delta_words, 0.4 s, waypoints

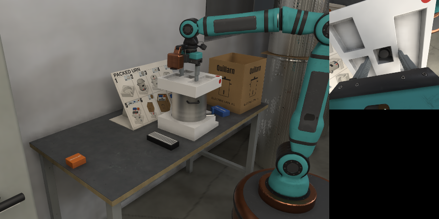R 115 383 1342, 0 100 0, 77 0 -64, 74. Base. Camera 646, 0 38 93, 100 0 0

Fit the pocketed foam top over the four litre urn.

R down 5 tipaway 0 close 10 B500500500
